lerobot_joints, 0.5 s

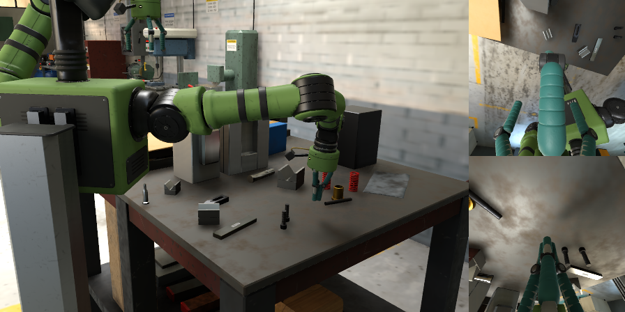R joints 18 101 -40 90 -73 67 -124, 346 -552 1076, 5 10 -99, -91 -41 -9, 2. L joints 148 -8 -118 47 154 -109 50, 411 -42 1480, 0 0 -100, 0 -100 0, 102. Torso joints 894. Camera -786 -473 1515, 95 14 -28, 14 -99 1
{"right_j1.pos": 18.4, "right_j2.pos": 101.1, "right_j3.pos": -39.9, "right_j4.pos": 90.4, "right_j5.pos": -72.5, "right_j6.pos": 67.0, "right_j7.pos": -124.0, "right_grip.pos": 2, "left_j1.pos": 148.0, "left_j2.pos": -7.9, "left_j3.pos": -118.4, "left_j4.pos": 46.7, "left_j5.pos": 154.4, "left_j6.pos": -108.6, "left_j7.pos": 50.2, "left_grip.pos": 100, "t1.pos": 894.4}

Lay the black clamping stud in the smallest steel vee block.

{"right_j1.pos": 37.6, "right_j2.pos": 72.4, "right_j3.pos": -25.7, "right_j4.pos": 68.0, "right_j5.pos": -106.2, "right_j6.pos": 96.2, "right_j7.pos": -111.6, "right_grip.pos": 35, "left_j1.pos": 147.9, "left_j2.pos": -7.9, "left_j3.pos": -118.5, "left_j4.pos": 46.5, "left_j5.pos": 154.3, "left_j6.pos": -108.6, "left_j7.pos": 50.1, "left_grip.pos": 100, "t1.pos": 894.5}
